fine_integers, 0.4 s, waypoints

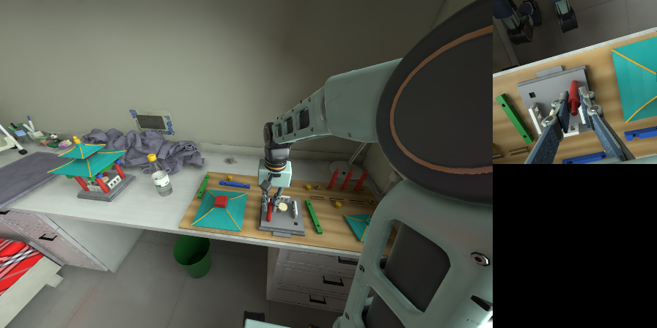R 399 122 117, -1 -1 -100, -1 100 -1, 18. Base. Camera 6 148 589, 79 12 -59, 15 -99 0
39943,12230,11725,99,-31306,117,1765,0,0,0

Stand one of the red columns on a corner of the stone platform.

39924,12226,11724,98,-31292,126,3483,-10,17,0
